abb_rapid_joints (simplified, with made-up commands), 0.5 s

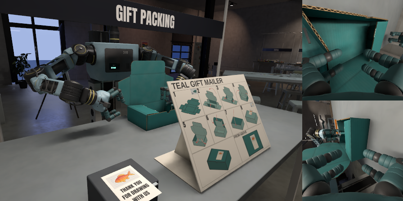R joints 39 59 -40 86 131 -76 98, 487 -204 104, 1 91 -41, 0 -41 -91, 38, tips 19 -27 111, 19 27 112, -19 28 112, -19 -27 111. L joints 68 46 -73 97 106 -61 130, 491 56 79, 0 -68 -73, 0 -73 68, 38, tips 19 27 112, 19 -27 111, -19 -27 112, -19 27 111. Torso joints 601. Base. Camera 1175 -595 349, -75 61 -26, 62 78 3
T_ROB_R: MoveAbsJ [38.9,59.1,-40.2,86.2,130.5,-75.6,98.0], v10, fine, tool0;
T_ROB_R: g_MoveTo 38.1;
T_ROB_R: Set_thumb [18.6,-27.0,111.3];
T_ROB_R: Set_index [18.6,27.3,111.6];
T_ROB_R: Set_middle [-18.6,27.7,112.0];
T_ROB_R: Set_ring [-18.6,-27.1,111.4];
T_ROB_L: MoveAbsJ [67.6,46.1,-73.1,96.6,106.2,-61.3,130.4], v10, fine, tool0;
T_ROB_L: g_MoveTo 38.4;
T_ROB_L: Set_thumb [18.6,27.4,111.6];
T_ROB_L: Set_index [18.6,-27.2,111.4];
T_ROB_L: Set_middle [-18.6,-27.4,111.7];
T_ROB_L: Set_ring [-18.6,27.0,111.5];
Set_torso [600.7];
Set_base [0.0,0.0,0.0];

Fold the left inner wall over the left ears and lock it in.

T_ROB_R: MoveAbsJ [36.0,55.9,-40.5,81.8,131.2,-75.7,92.7], v80, fine, tool0;
T_ROB_R: g_MoveTo 37.8;
T_ROB_R: Set_thumb [18.6,-27.3,111.0];
T_ROB_R: Set_index [18.6,28.1,111.7];
T_ROB_R: Set_middle [-18.6,28.2,111.9];
T_ROB_R: Set_ring [-18.6,-27.3,112.2];
T_ROB_L: MoveAbsJ [65.5,46.4,-72.7,96.2,107.2,-59.4,128.0], v20, fine, tool0;
T_ROB_L: g_MoveTo 40.2;
T_ROB_L: Set_thumb [18.6,26.9,111.4];
T_ROB_L: Set_index [18.6,-38.2,112.3];
T_ROB_L: Set_middle [-18.6,-38.9,115.7];
T_ROB_L: Set_ring [-18.6,27.2,111.5];
Set_torso [599.9];
Set_base [0.2,0.0,0.0];
